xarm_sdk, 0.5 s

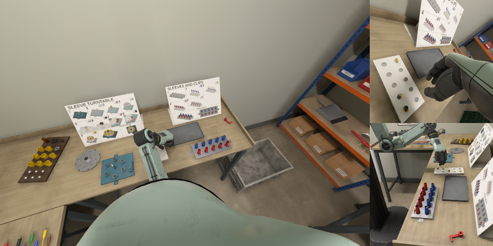R 547 -27 110, -6 4 -100, 54 -84 -6, 20, tips 20 37 149, 31 76 150, 8 75 150, -13 48 79. Base. Head -17 52. Camera 102 -22 884, 59 -18 -79, -29 -96 0
arm.set_servo_cartesian([547.4, -27.4, 109.8, -176.5, 1.6, 32.8])
arm.set_gripper_position(145)
arm.move_thumb(19.6, 36.9, 148.9)
arm.move_index(31.0, 76.2, 150.0)
arm.move_middle(8.1, 75.1, 149.9)
arm.move_ring(-13.4, 48.3, 79.3)
base.move(0.0, 0.0, 0.0)
head.move(-17.1, 52.0)

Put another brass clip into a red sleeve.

arm.set_servo_cartesian([549.1, 40.6, 63.9, -179.7, 0.0, 20.9])
arm.set_gripper_position(112)
arm.move_thumb(18.7, 39.2, 148.1)
arm.move_index(31.0, 72.9, 149.8)
arm.move_middle(8.1, 73.1, 148.9)
arm.move_ring(-13.4, 48.3, 77.4)
